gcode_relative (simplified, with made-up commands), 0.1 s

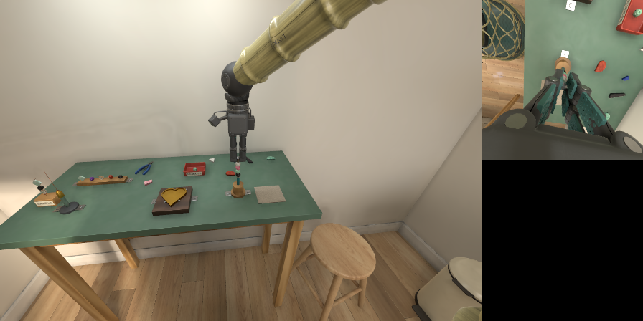R 657 -76 167, 0 1 -100, 99 -13 0, 10. Camera 139 -13 469, 84 -12 -53, -14 -99 0

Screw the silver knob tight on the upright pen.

G91 G1 X0.0 Y0.0 Z0.0 A0.0 B0.1 C-1.4 S6.7
